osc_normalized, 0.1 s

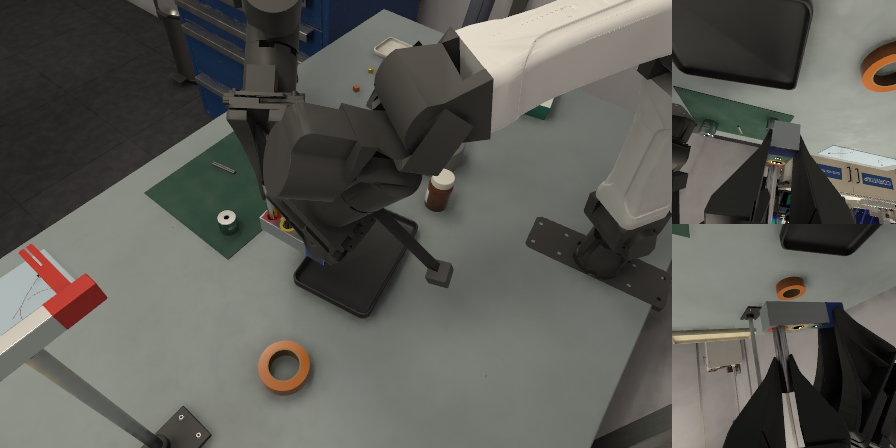R 325 -84 162, 71 41 -57, -49 87 2, 12. L 333 -7 118, -3 -57 -82, 100 -3 -2, 24. Camera 582 162 559, -52 -32 -80, -54 84 2

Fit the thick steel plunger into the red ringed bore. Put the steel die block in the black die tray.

[0.000, -0.001, -0.002, -0.001, 0.004, -0.005, 0.94, 0.000, 0.000, 0.000, 0.000, 0.000, 0.000, 0.64]
